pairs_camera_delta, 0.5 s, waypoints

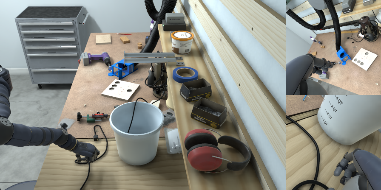R -262 317 1317, 0 83 56, 96 -15 22, 13, tips 17 27 107, 17 67 108, 6 44 74, -10 40 66, -21 39 60. L -530 -478 1258, 0 83 56, -69 41 -60, 96, tips 15 12 123, 21 -106 124, 4 -106 125, -13 -107 122, -28 -104 102. Camera 1044, 0 -83 -56

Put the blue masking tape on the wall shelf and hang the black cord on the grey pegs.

R: position x=+1 y=+38 z=+24 rotation rx=+0.0 ry=+0.7 rz=+0.3 grip=+1 thumb thumb_x=+0 thumb_y=+0 thumb_z=+0 index index_x=+0 index_y=+0 index_z=+0 middle middle_x=+0 middle_y=+0 middle_z=+0 little little_x=+0 little_y=+0 little_z=+0 | L: position x=+1 y=+0 z=+0
